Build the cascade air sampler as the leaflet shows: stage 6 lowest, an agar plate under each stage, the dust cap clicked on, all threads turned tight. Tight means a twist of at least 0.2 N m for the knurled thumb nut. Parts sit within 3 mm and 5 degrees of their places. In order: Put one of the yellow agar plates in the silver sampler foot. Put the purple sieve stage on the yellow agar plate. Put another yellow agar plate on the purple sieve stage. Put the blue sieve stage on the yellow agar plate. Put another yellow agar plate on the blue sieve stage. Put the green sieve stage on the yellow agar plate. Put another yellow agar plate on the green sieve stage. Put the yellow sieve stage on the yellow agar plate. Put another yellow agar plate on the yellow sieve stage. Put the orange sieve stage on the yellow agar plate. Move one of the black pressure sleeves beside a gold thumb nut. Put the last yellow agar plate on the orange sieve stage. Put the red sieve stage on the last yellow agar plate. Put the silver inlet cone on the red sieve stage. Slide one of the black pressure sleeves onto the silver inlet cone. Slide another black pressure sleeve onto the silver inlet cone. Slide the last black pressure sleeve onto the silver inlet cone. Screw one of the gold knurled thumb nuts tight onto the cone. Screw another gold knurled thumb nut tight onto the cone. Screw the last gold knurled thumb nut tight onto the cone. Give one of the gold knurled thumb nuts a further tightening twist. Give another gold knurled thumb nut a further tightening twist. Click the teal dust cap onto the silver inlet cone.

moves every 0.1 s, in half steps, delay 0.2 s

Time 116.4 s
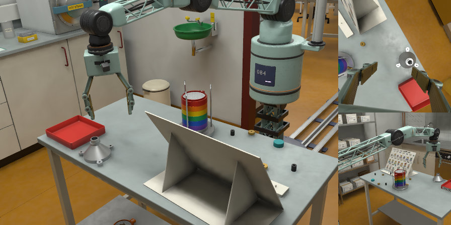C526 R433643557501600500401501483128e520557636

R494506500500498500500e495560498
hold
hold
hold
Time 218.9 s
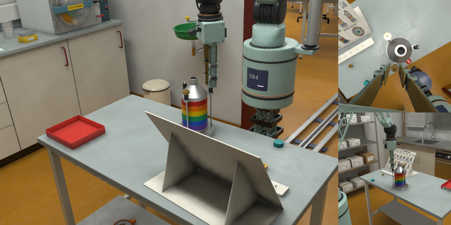C526 R532629589500600500474500597034e574455653

R500500500500416500500
R500500500500416500500
R500500500500418500500
R500500500500418500500
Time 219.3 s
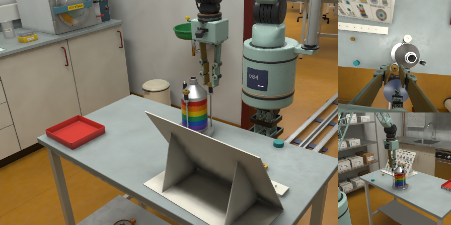C526 R532629589500600500423500564034e574455653

R500500500500416500500
R500502500500416500500
R500500500500416500500
R500500500500416500500
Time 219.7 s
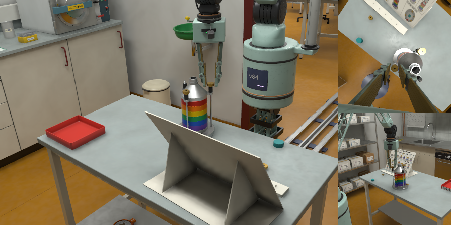C526 R532629589500600500400500510034e574455653

R500500500500416500500
R500500500500416500500
R500500500500416500500
R500500500500416500500
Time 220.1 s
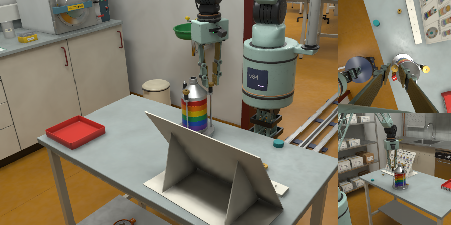C526 R532629589500600500413500451034e574455653

R500500500500416500500
R500500500500416500500
R500500500500416500500
R500500500498416501500
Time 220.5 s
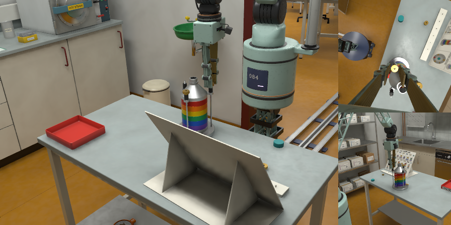C526 R532629589500600500456500410034e574455653

R500500500498416501500
R500500500500418500500
R500500500500418500500
R500500500500416500500
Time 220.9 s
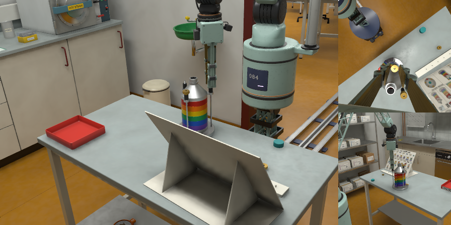C526 R532629589500600500515500401034e574455653

R501500502500416500482
R500500500500438500500
R500500500500470500500
hold
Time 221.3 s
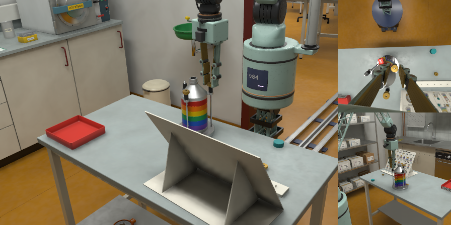C526 R532629589500600500568500427034e574455653

hold
hold
hold
hold
R500500500500534500500
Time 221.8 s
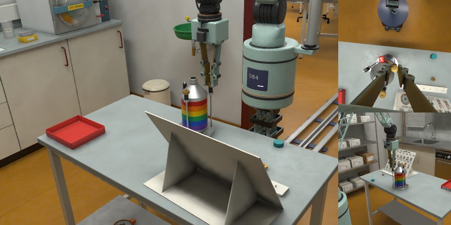C526 R532629589500600500573500431024e574455653

R500500500500568500500
R500500500500584500500
R500500500500584500500
R500500500500584500500
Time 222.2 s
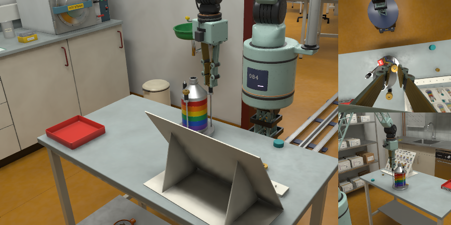C526 R532629589500600500548500412024e574455653

R500500500500584500500
R500500500500584500500
R500500500500584500500
R500500500500584500500
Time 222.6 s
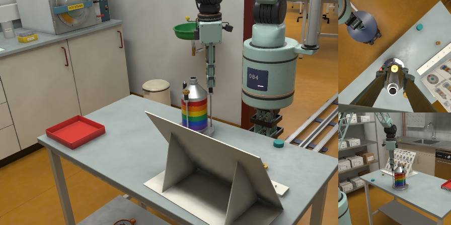C526 R532629589500600500498500400024e574455653

R500500500500584500500
R500500500500584500500
R500500500500584500500
R500500500500584500500
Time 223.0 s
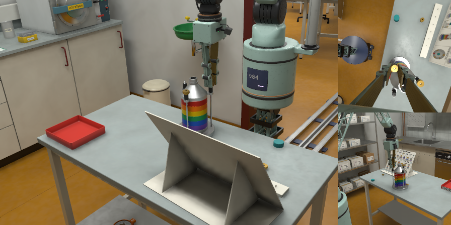C526 R532629589500600500435500424024e574455653

R500500500500582500500
R500500500500584500500
R500500500500584500500
R500500500500584500500
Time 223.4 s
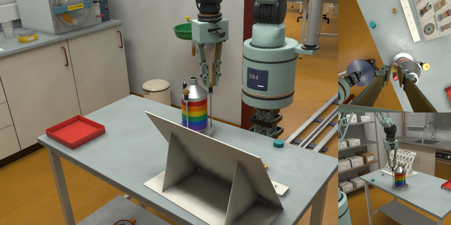C526 R532629589500600500404500474024e574455653

R500500500500584500500
R500500500500584500500
R500500500500584500500
R500500500500584500500
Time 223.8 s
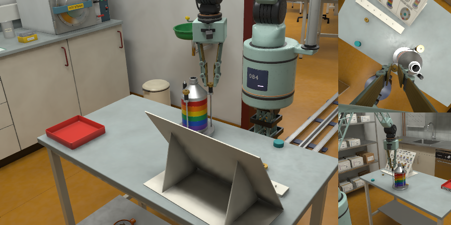C526 R532629589500600500406500534024e574455653

R500500500500584500500
R500500500500584500500
R500500500500584500500
R500500500500584500500
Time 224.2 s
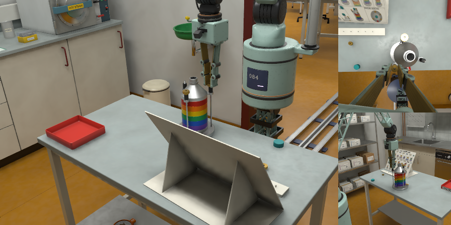C526 R532629589500600500442500581024e574455653

R500500500500584500500
R500500500500584500500
R500500500500582500500
R500500500500584500500
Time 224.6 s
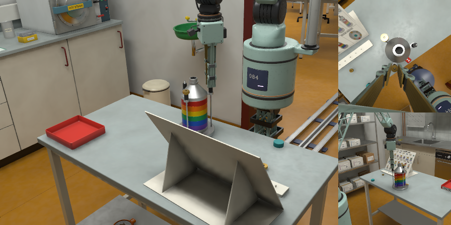C526 R532629589500600500499500600024e574455653

R500500500500584500500
R500500500500584500500
R500500500500584500500
R500500500500584500500
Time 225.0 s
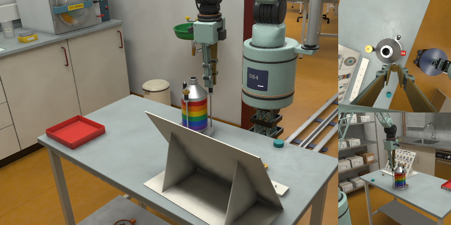C526 R532629589500600500549500587024e574455653

R500500500500584500500
R500500500500584500500
R500500500500584500500
R500500500500584500500
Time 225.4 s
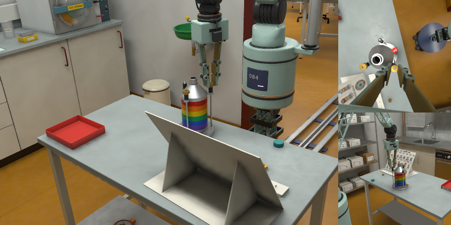C526 R532629589500600500593500537024e574455653

R500500500500584500500
R500500500500582500500
R500500500500556500500
R500500500500524500500
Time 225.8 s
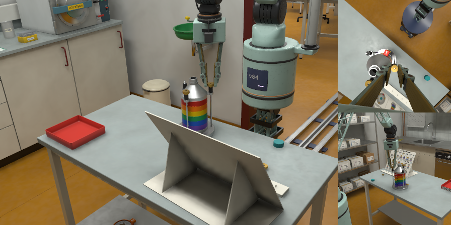C526 R532629589500600500597500477024e574455653

hold
hold
R500500500500500500510
hold
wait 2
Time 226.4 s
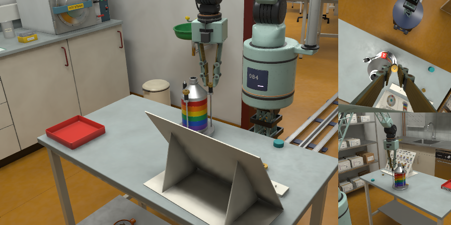C526 R532629589500600500592500460024e574455653

R500500500500498500500
R500500500500472500500
R500500500500440500500
R500498500500420500500
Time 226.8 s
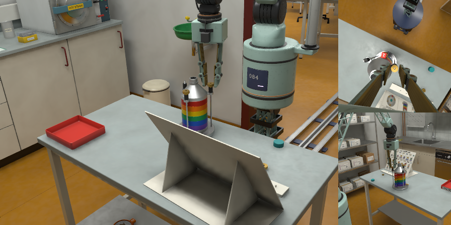C526 R532629589500600500592500461034e574455653

R500498500500416500500
R500500500500416500500
R500502500500416500500
R500500500500416500500
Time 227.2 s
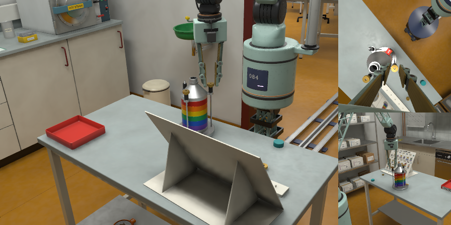C526 R532629589500600500600500509034e574455653

R500500500500416500500
R500500500500416500500
R500500500500416500500
R500500500500416500500
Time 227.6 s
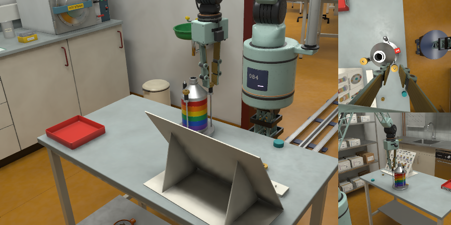C526 R532629589500600500576500564034e574455653

R500500500500416500500
R500500500500416500500
R500500500500416500500
R500500500500416500500
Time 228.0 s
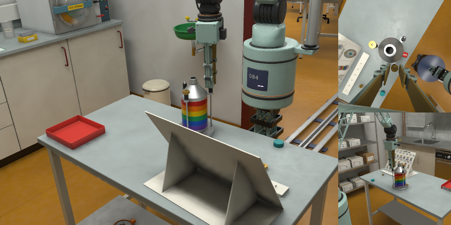C526 R532629589500600500526500597034e574455653

R500500500500418500500
R500500500500418500500
R500500500500416500500
R500500500500416500500
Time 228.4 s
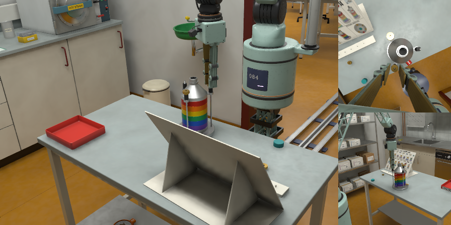C526 R532629589500600500467500594034e574455653

R500500500500416500500
R500500500500416500500
R500500500500416500500
R500500500500416500500
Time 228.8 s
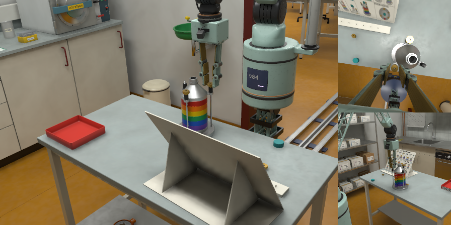C526 R532629589500600500419500559034e574455653

R500500500500416500500
R500500500500416500500
R500500500500416500500
R500500500500416500500
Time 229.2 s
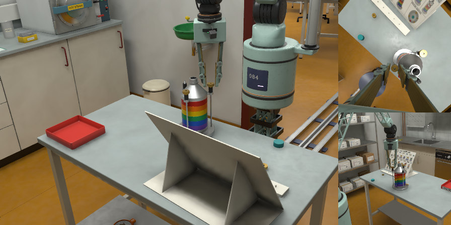C526 R532629589500600500400500502034e574455653

R500500500500418500500
R500500500500416500500
R500500500500416500500
R500500500500416500500
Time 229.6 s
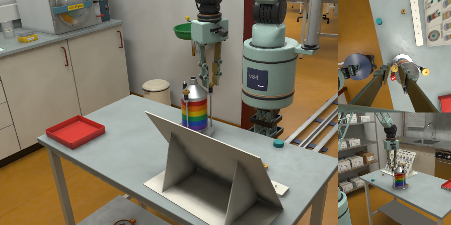C526 R532629589500600500417500445034e574455653

R500500500500418500500
R500500500500416500500
R500500500500416500500
R500500500500416500500
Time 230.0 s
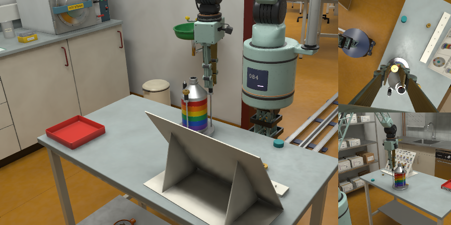C526 R532629589500600500456500410034e574455653

R500500500500416500500
R500500500500416500500
R500500500500416500500
R500500500500418500482
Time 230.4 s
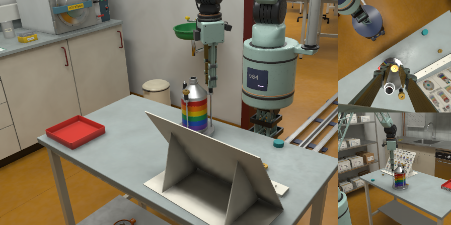C526 R532629589500600500515500401034e574455653

R500500500500438500500
R500500500500470500500
hold
hold
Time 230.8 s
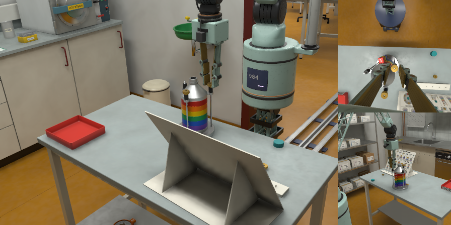C526 R532629588500600500570500429033e574455653

hold
hold
R500500500
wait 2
R500500500500534500500
R500500500500566500500
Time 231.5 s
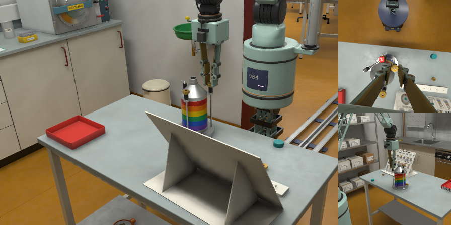C526 R532629589500600500573500431025e574455653

R500500500500584500500
R500500500500584500500
R500500500500584500500
R500500500500584500500
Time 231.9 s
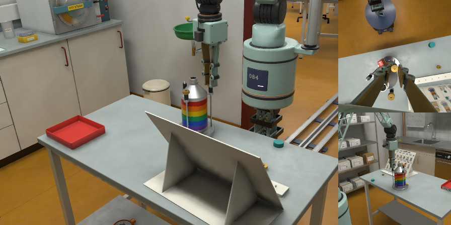C526 R532629589500600500542500409025e574455653

R500500500500584500500
R500500500500584500500
R500500500500584500500
R500500500500584500500
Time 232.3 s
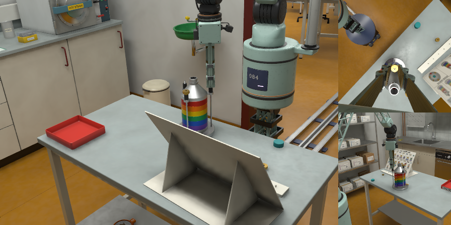C526 R532629589500600500483500401025e574455653

R500500500500584500500
R500500500500584500500
R500500500500584500500
R500500500500584500500
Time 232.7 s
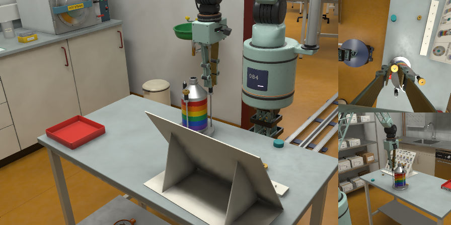C526 R532629589500600500430500429025e574455653

R500500500500584500500
R500500500500584500500
R500500500500584500500
R500500500500584500500
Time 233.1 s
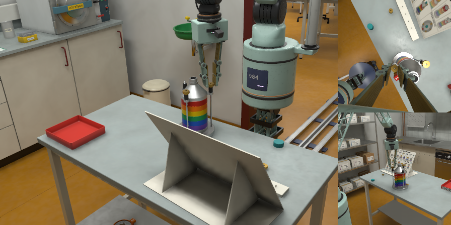C526 R532629589500600500402500482025e574455653

R500500500500584500500
R500500500500584500500
R500500500500584500500
R500500500500582500500
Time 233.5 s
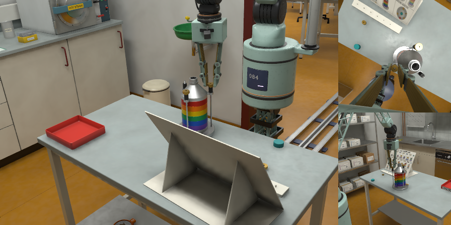C526 R532629589500600500409500541025e574455653

R500500500500582500500
R500500500500584500500
R500500500500586500500
R500500500502584499500
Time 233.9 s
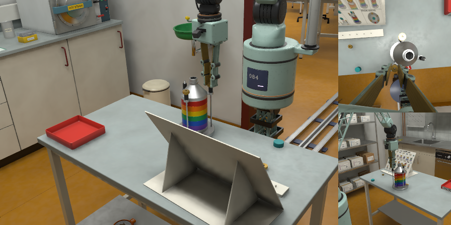C526 R532629589500600499448500585025e574455653

R500500500502584499500
R500500500500584500500
R500500500500584500500
R500500500500584500500
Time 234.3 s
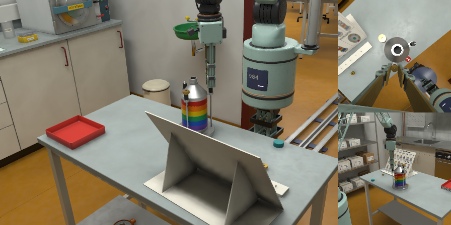C526 R532629589500600500506500600025e574455653

R500500500500584500500
R500500500500584500500
R500500500500584500500
R500500500500584500500
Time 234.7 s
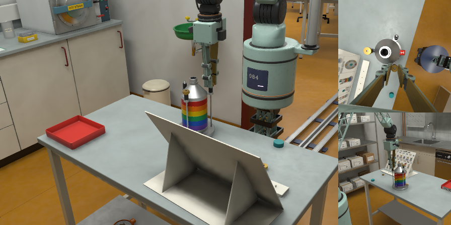C526 R532629589500600500562500579025e574455653

R500500500500584500500
R500500500500584500500
R500500500500584500500
R500500500500584500500
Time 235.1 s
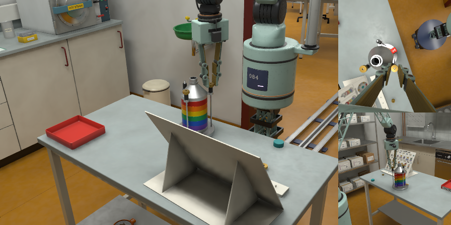C526 R532629589500600500593500537025e574455653

R500500500500582500500
R500500500500556500500
R500500500500524500500
hold
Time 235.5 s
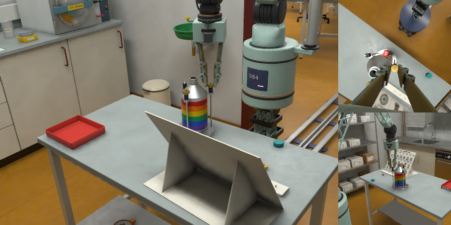C526 R532629589500600500595500470025e574455653

hold
R500500500500500500510
R500500500500500500508
hold
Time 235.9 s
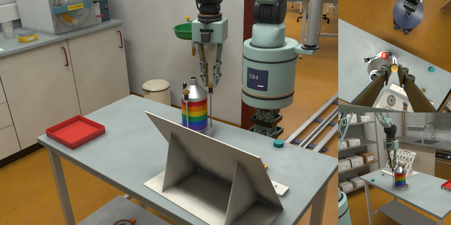C526 R532629589500600500592500460025e574455653

hold
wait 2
R500484500
R502466495500498500500
R514452475500486500500
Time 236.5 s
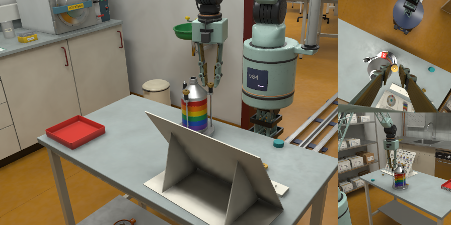C526 R532629589500600500592500460034e574455653

R526460450500470500503
R541498422502452499500
R548542407502442499504
R553568396500438500500
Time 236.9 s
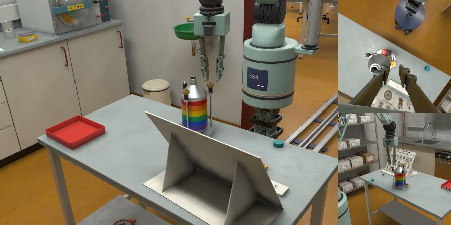C526 R534621584500600500595500470034e578453655

R555570398497438499500
R555566398497438499500
R553568396496438500503
R553568398496438500500
